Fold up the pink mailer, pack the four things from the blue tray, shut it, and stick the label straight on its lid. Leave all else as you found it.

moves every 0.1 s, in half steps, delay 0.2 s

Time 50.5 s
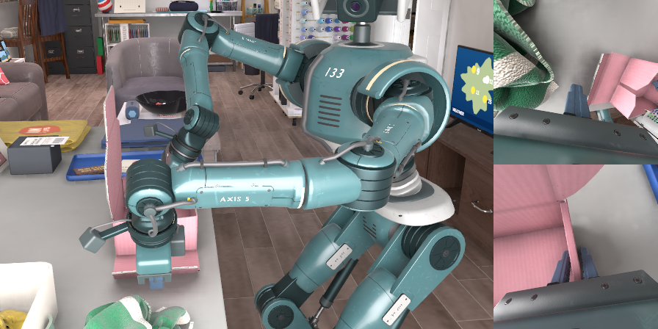C519 R443617534445584503484486598020e466531595 L463618440493591542485458589000e540568433

L488506559501500499512
L491506550504502499500
L495480518508500500527
L497464511515500502500
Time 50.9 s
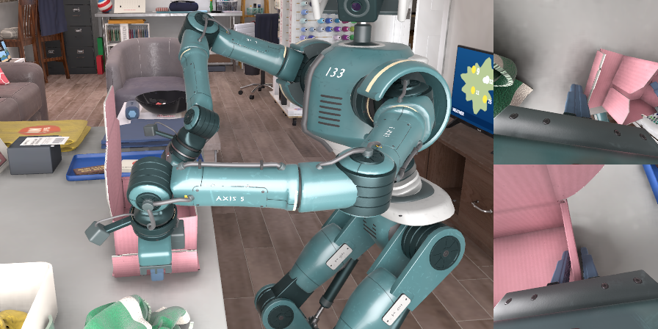C519 R443618534446584502484486598020e466531595 L460619453493590542485457589003e539570433

L496460522520502504526
L494460532521502503500
L493466541521502503522e500494500
L492474548522500504500
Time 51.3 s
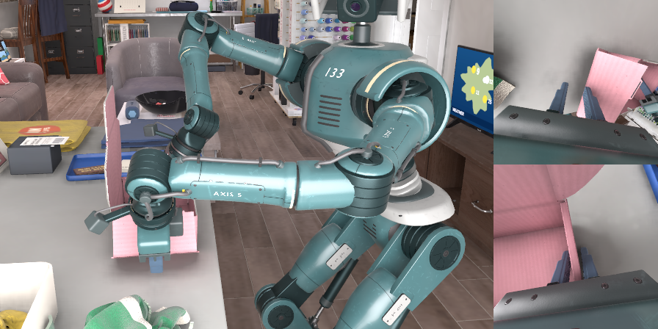C519 R443617534445584503484486598020e466531595 L460611456491585552486447584039e539569433

L490478555522500504500
L488482559518500502500
L488484562511502501500
L488490556507500502500
